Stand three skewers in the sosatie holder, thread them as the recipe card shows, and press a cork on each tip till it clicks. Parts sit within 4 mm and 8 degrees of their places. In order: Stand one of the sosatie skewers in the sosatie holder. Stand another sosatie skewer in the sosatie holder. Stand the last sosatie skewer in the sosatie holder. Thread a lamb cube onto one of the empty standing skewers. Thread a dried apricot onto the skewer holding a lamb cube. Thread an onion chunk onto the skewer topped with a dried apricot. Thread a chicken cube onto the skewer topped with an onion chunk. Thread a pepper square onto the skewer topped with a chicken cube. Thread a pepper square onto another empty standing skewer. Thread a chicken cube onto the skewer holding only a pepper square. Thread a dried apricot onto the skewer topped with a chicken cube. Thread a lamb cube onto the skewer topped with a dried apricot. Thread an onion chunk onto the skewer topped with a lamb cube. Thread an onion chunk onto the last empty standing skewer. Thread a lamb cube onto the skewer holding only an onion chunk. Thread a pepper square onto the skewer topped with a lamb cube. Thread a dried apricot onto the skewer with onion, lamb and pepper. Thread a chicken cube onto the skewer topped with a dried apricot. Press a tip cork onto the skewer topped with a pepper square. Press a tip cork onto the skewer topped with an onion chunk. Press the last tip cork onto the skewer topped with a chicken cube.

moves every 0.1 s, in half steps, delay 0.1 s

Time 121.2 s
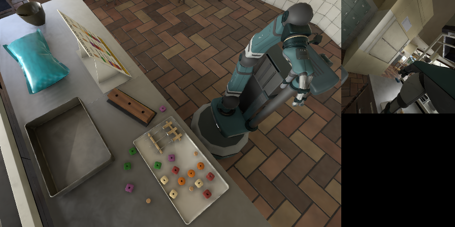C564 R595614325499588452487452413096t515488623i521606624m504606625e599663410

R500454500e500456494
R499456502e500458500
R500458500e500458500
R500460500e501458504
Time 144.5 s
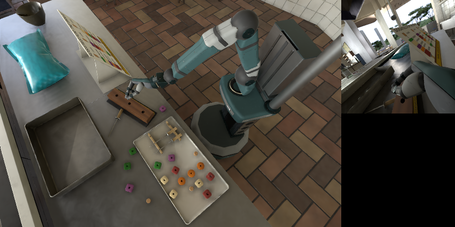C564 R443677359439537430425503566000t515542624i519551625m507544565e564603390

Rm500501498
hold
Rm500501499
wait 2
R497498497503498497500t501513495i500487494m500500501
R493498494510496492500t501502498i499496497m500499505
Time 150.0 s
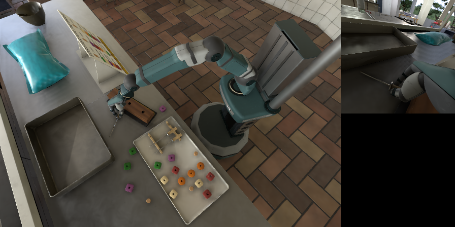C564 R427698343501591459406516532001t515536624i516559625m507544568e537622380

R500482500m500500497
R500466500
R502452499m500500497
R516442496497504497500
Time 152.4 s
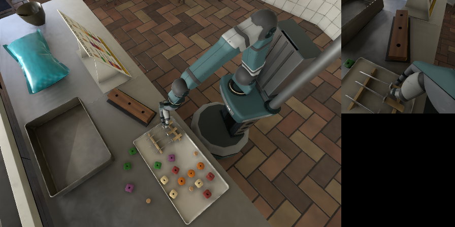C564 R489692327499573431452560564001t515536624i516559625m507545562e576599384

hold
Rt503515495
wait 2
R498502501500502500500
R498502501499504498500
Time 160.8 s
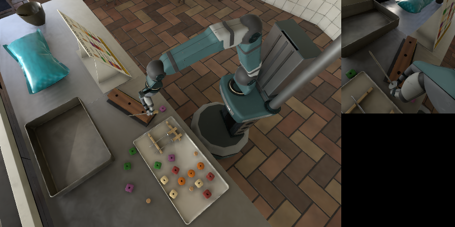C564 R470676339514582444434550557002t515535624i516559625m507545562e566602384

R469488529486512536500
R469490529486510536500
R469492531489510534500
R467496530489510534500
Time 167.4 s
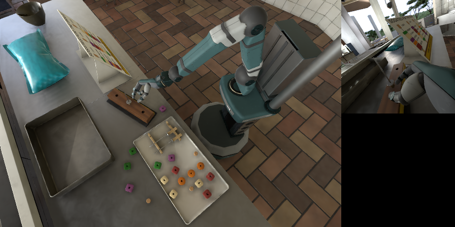C564 R453682360448550431426515566014t515527625i516567626m507543574e570600391

R524490467509492467500
R524492465509490467500
R524494465509490465500
R525494463509490465500
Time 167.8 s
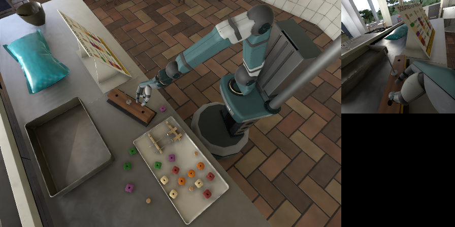C564 R460681352468566432428530563014t515527625i516567626m507543574e575599390

R525496463511490466500
R525498463511488466500
R525498463511488466500
R525498463511490468500
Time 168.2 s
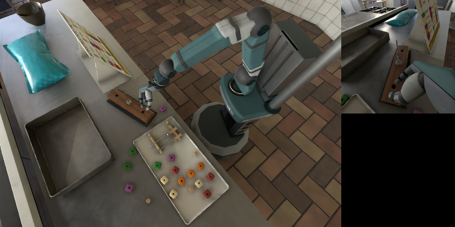C564 R465681346488575435432541560014t515527625i516567626m507543574e573599388

R525500463511490468500
R523500463513488466500
R523500461513488466500
R523500461513488468500
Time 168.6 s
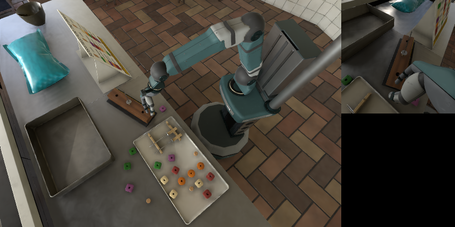C564 R471681338515581443439552559014t515527625i516567626m507543574e565603383

R525500463513488468500
R525500463513488468500
R525500463515488469500
R525500463515488469500
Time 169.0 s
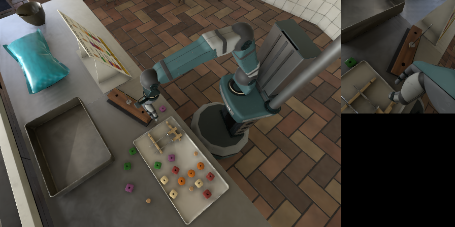C564 R477681332535581452446559560014t515527625i516567626m507543574e559607379

R524502465515488469500
R524504465515488469500
R525512468514490473500
R526526472512490478500
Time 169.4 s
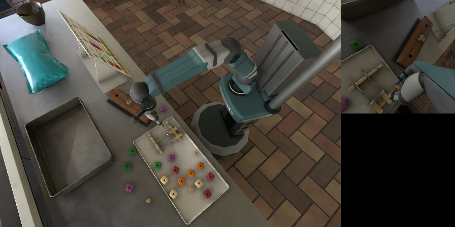C564 R484681323558574466455564563014t515527625i516567626m507543574e548617369

R524530480508492486500
R518526488504494493500
R511518497
hold
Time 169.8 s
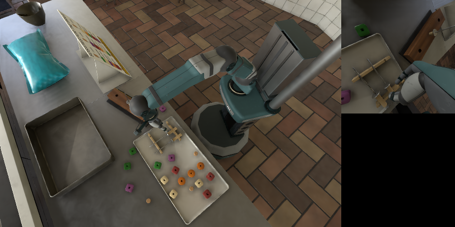C564 R488687320564571471457564563014t515527625i516567626m507543574e546620365

R499502502
hold
R500500500
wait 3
R507512498500498500500t501504499i500497499
R514524495500496500500t501508498i501493498m500500498
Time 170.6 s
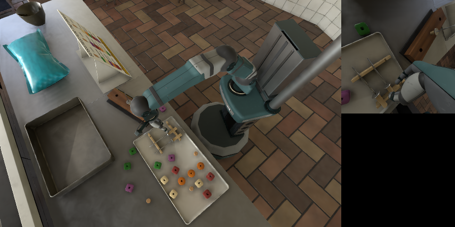C564 R488687321564571471457564563014t515527625i516567626m507543574e546620365

R519532493500496500500t501503499i500498499m499500500
R519532493500496500500t500504499i500496499m500500499
R516528494t500506499i500494499m500500497
R512520495500498500500t501509498i501491498
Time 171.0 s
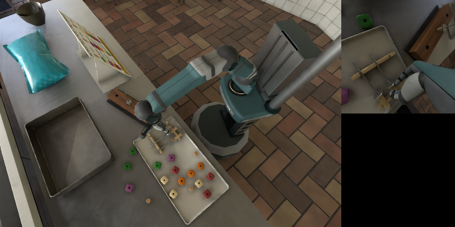C564 R492694319565571473455565562006t516532623i516562624m506543573e548619364

R505510497t501506498i501494498m500500497
R502504499t499492502i499507502m500500502
Rt499490502i498509502
Rt499489503i498509503
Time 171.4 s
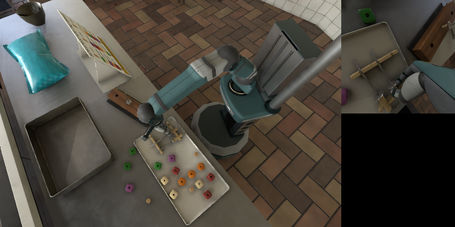C564 R493696319565571473455565562005t515533623i516562624m506543571e548619364

Rt500503501i500498501m500500503
Rt500507500i500496500
Rt501510499i501493499
Rt500508499i501493499
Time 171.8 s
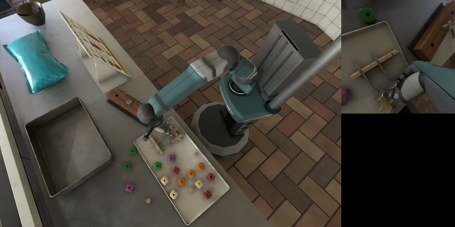C564 R493696319565571473455565562008t515531625i515563626m507543574e548619364

Ri501495500
Rt500504499i500497499m500500499
Rt501509497i501491497m500500497
Rt501515494i502486494
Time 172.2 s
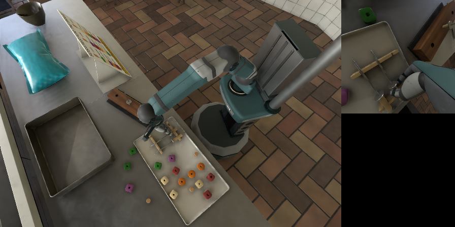C564 R493696319565571473455565562002t515535625i516560626m507543574e548619364

Rt502515494i503485494m500500497
Rt502516494i503484494m500500497
Rm500500497
Ri502485495m500500497
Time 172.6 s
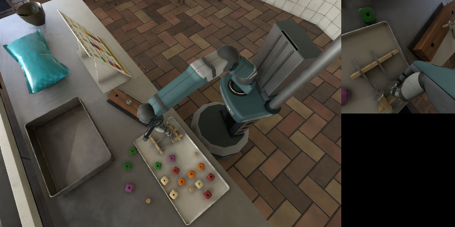C564 R493696319565571473455565562000t515536624i516559625m507544571e548619364

R500498500m500500497
R500488500
R499474502m500500497
R496458505497500503500
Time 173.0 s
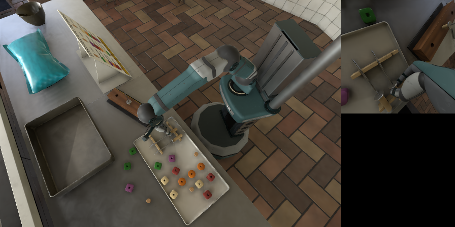C564 R493694319565571473455565562000t515536624i516559625m507544567e548618365

R491446510496502507500m500500497
R478436519492506512500
R467430528489510518500
R459424536487514525500m500501498
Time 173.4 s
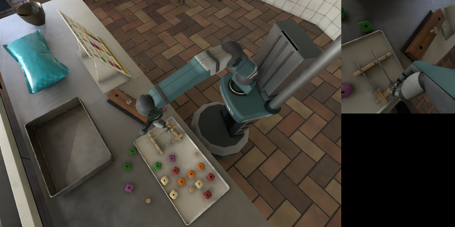C564 R490682321559574468452564560000t515536624i516559625m507544564e552613369

R455422542484514529500
R455422542486514529500
R455424542486514529500
R453424541485514531500
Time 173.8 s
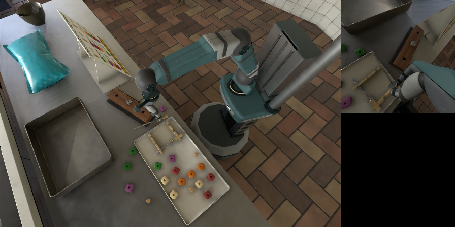C564 R481668328542580457446561559001t515536624i516559625m507545563e557608376

R453422541485514531500
R453422541487514532500
R453424541487512532500
R453424543489512532500
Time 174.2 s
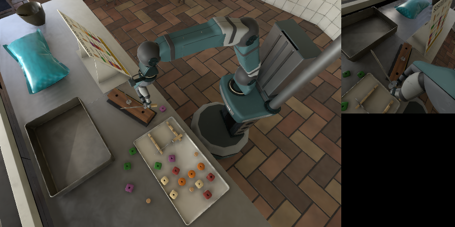C564 R469650337516581444439552559001t515536624i516559625m507545562e565603384

R453426543489512532500
R453434543489512532500
R453442543489512534500
R451456543489512534500
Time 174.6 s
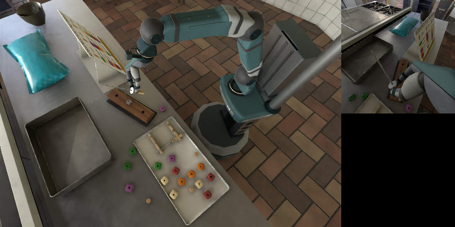C564 R458635346492578437433542561001t515536624i516559625m507545562e569601388

R451468543491512533500
R453488543491512533500
R453504543491512535500
R451530543492510535500
